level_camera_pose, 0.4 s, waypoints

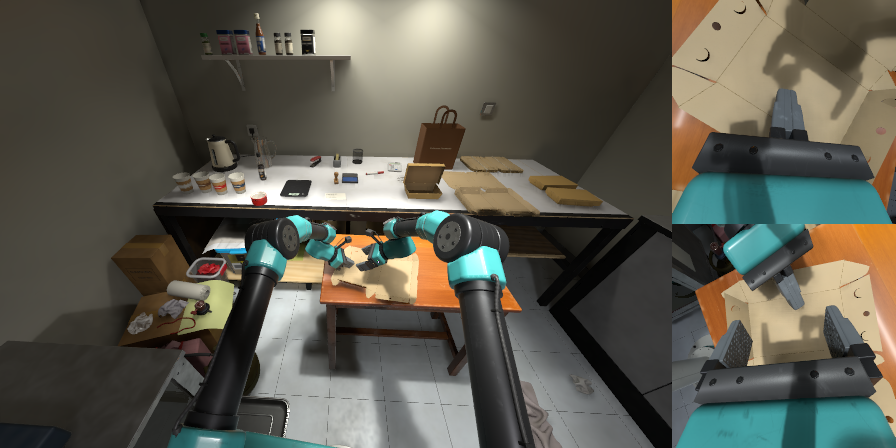R 119 706 681, -72 64 25, 32 0 95, 90. L 64 775 715, 76 64 9, 12 0 -99, 0. Camera 797, 0 60 80, 100 0 0
R530676420428564525532500595090 L516694429576564509512500401000

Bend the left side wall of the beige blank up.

R533678441427564523532502595090 L516696428576565509512500401000
